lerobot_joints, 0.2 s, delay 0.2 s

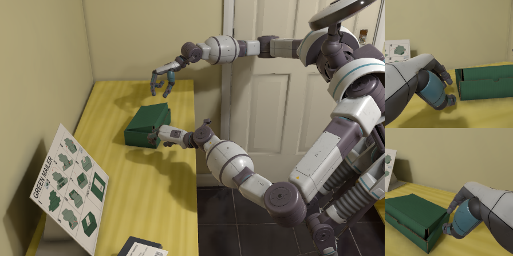R joints 67 67 -35 103 69 -42 37, 800 -382 938, 23 43 -87, 97 -7 22, 17, tips 20 32 152, 24 84 156, 9 54 93. L joints 83 37 -72 108 2 -40 94, 800 -64 870, 38 -57 -73, -88 4 -48, 31, tips 22 -32 153, 30 -83 154, 6 -83 155. Torso joints 393. Base. Camera 765 1513 1902, -5 -85 -52, -100 7 -1
{"right_j1.pos": 67.2, "right_j2.pos": 67.4, "right_j3.pos": -35.1, "right_j4.pos": 102.9, "right_j5.pos": 68.7, "right_j6.pos": -42.1, "right_j7.pos": 37.1, "right_grip.pos": 14, "right_thumb_x.pos": 20.1, "right_thumb_y.pos": 32.0, "right_thumb_z.pos": 152.5, "right_index_x.pos": 23.7, "right_index_y.pos": 83.6, "right_index_z.pos": 155.5, "right_middle_x.pos": 8.7, "right_middle_y.pos": 54.4, "right_middle_z.pos": 92.6, "left_j1.pos": 83.5, "left_j2.pos": 37.0, "left_j3.pos": -72.2, "left_j4.pos": 107.7, "left_j5.pos": 1.6, "left_j6.pos": -40.2, "left_j7.pos": 94.2, "left_grip.pos": 26, "left_thumb_x.pos": 21.7, "left_thumb_y.pos": -32.1, "left_thumb_z.pos": 153.1, "left_index_x.pos": 30.2, "left_index_y.pos": -83.0, "left_index_z.pos": 154.4, "left_middle_x.pos": 5.9, "left_middle_y.pos": -83.0, "left_middle_z.pos": 154.6, "t1.pos": 392.7, "forward.pos": 0.0, "left.pos": 0.0, "turn_left.pos": 0.0}

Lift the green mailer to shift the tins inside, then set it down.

{"right_j1.pos": 49.9, "right_j2.pos": 70.8, "right_j3.pos": -28.9, "right_j4.pos": 106.9, "right_j5.pos": 42.5, "right_j6.pos": -22.5, "right_j7.pos": 65.2, "right_grip.pos": 13, "right_thumb_x.pos": 21.2, "right_thumb_y.pos": 32.5, "right_thumb_z.pos": 153.0, "right_index_x.pos": 22.9, "right_index_y.pos": 83.6, "right_index_z.pos": 154.5, "right_middle_x.pos": 8.7, "right_middle_y.pos": 54.5, "right_middle_z.pos": 92.4, "left_j1.pos": 86.7, "left_j2.pos": 35.5, "left_j3.pos": -74.6, "left_j4.pos": 94.4, "left_j5.pos": 6.6, "left_j6.pos": -19.2, "left_j7.pos": 94.5, "left_grip.pos": 26, "left_thumb_x.pos": 21.1, "left_thumb_y.pos": -32.4, "left_thumb_z.pos": 153.1, "left_index_x.pos": 30.1, "left_index_y.pos": -83.1, "left_index_z.pos": 154.4, "left_middle_x.pos": 5.9, "left_middle_y.pos": -83.1, "left_middle_z.pos": 154.6, "t1.pos": 392.1, "forward.pos": 0.1, "left.pos": 0.1, "turn_left.pos": 0.0}
